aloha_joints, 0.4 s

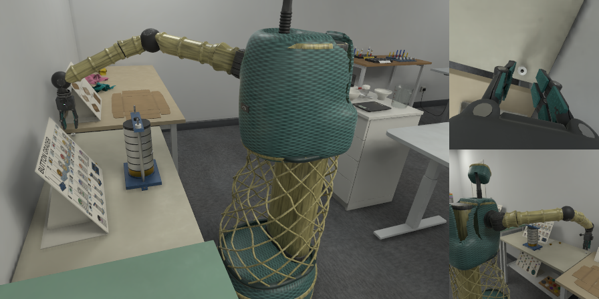R joints 106 53 41 60 118 66 -86, 836 -687 68, 0 0 -100, 99 -13 0, 42. Torso joints 631. Base. Camera 812 996 698, -42 -79 -45, -89 45 4
[1.849, 0.930, 0.724, 1.043, 2.060, 1.146, -1.502, 0.38, 0.631, 0.000, 0.000, 0.000]

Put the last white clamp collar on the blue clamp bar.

[1.821, 0.930, 0.727, 1.038, 2.062, 1.121, -1.506, 0.38, 0.631, 0.000, 0.000, 0.000]
